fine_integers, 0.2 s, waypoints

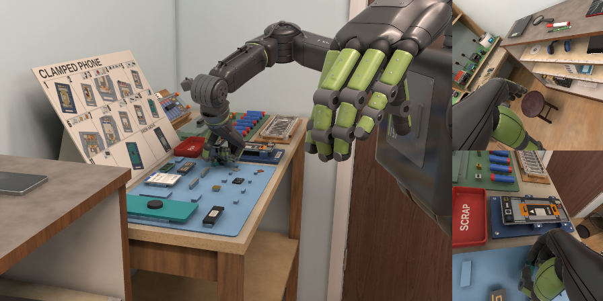R 420 -343 9, 30 -11 -95, -77 -61 -18, 2, tips 17 34 106, 18 60 107, 7 43 74, -10 40 66, -21 39 60. L 296 370 277, 0 0 -100, -83 -55 0, 96, tips 15 12 123, 21 -106 124, 4 -106 125, -13 -107 122, -28 -104 102. Base. Camera 439 792 388, -4 -96 -29, -100 4 1
42042,-34290,853,-27388,13668,-5009,243,1744,3432,10627,1811,6007,10746,660,4343,7397,-984,3983,6622,-2106,3871,5995,29604,36970,27675,-27651,14804,1,9600,1507,1198,12309,2108,-10566,12423,400,-10620,12530,-1252,-10690,12154,-2813,-10439,10221,0,0,0

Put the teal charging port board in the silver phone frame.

42036,-34330,870,-27327,13726,-4916,0,1732,3483,10599,1829,5352,10756,657,4344,7408,-989,4077,6554,-2078,3864,6002,29620,36871,27700,-27604,14830,82,9600,1507,1197,12309,2108,-10565,12424,400,-10619,12530,-1252,-10689,12154,-2812,-10439,10221,5,36,-1
